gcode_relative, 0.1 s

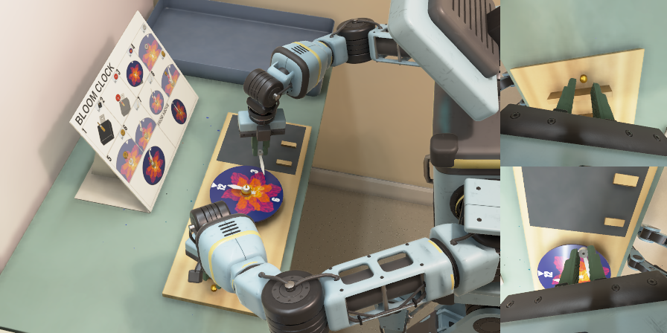R 489 -165 900, 0 0 -100, -94 -35 0, 15. L 511 208 860, 0 0 -100, 93 -36 0, 26. Base. Camera 301 901 2031, 13 -66 -74, -97 -23 3

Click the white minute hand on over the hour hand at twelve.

T1 G91 G1 X0.0 Y9.0 Z1.8 A0.0 B0.0 C-10.3 S0.0
